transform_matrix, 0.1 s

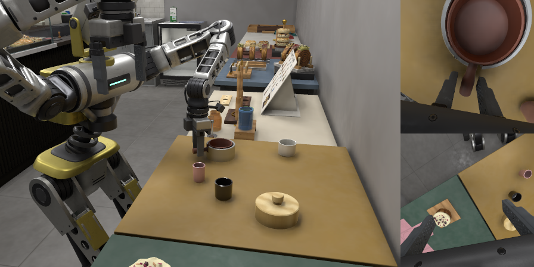R 340 -250 355, 0 0 -100, 0 100 0, 110. L 303 145 33, 0 0 -100, 72 -69 0, 32. Base. Camera 813 -820 530, -43 82 -37, 89 46 0
right matrix: -1.000 0.002 0.002 0.340 0.002 1.000 0.003 -0.250 -0.002 0.003 -1.000 0.355; gripper: 0.110
left matrix: 0.691 0.723 -0.002 0.303 0.723 -0.691 -0.004 0.145 -0.004 0.002 -1.000 0.033; gripper: 0.032
base: 0.000 0.000 0.000

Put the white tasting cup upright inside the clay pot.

left matrix: 0.690 0.724 -0.001 0.303 0.724 -0.690 -0.002 0.145 -0.002 0.000 -1.000 0.049
